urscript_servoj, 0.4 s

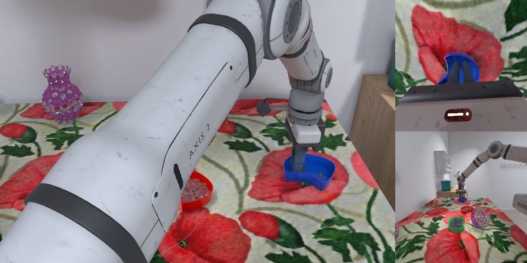R joints -58 65 64 0 51 58, 423 586 26, 0 0 -100, 0 100 0, 9. Torso joints 489. Camera 182 -152 590, 2 84 -54, 100 -3 -1
servoj([-1.0172, 1.1283, 1.1189, -0.0018, 0.8975, 1.0186])
rq_move(234)
set_torso([0.489])

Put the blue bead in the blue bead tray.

servoj([-1.0169, 1.1429, 1.1121, -0.0016, 0.8894, 1.0185])
rq_move(216)
